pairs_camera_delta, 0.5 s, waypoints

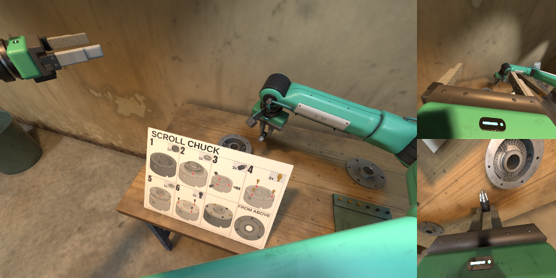R 214 -27 728, 12 53 84, -76 -49 42, 19. L -247 -193 400, 80 -41 44, 60 51 -61, 110. Base. Camera 690, 0 -64 -76

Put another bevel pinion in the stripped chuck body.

R: position x=-124 y=-30 z=+39 rotation rx=-3.5 ry=-20.6 rz=-37.8 grip=-18 | L: position x=-1 y=+0 z=+0 rotation rx=+0.1 ry=+0.0 rz=+0.0 | base forward=+0 left=+0 turn_left=+0.0
